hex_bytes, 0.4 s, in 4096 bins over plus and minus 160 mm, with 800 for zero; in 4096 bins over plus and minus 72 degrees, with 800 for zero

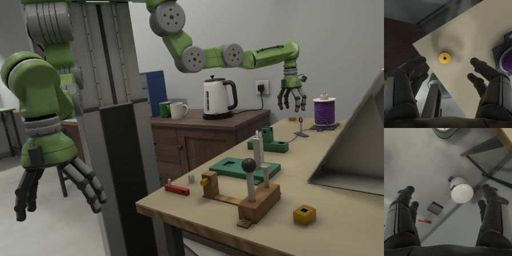R -288 242 521, 0 100 0, 100 0 -1, 126, tips 18 -74 147, 18 74 147, -18 74 147, -18 -74 147. L 436 256 1321, -1 100 -1, 38 -1 -93, 86, tips 19 51 147, 18 -51 147, -18 -51 147, -18 51 147. Base. Camera 322, -3 22 98, 99 12 0

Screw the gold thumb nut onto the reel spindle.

8007FB8008008008000008008008008008008008008008008008008008297A286F7FE8077AD511800800800800800800800800800800800800800800800
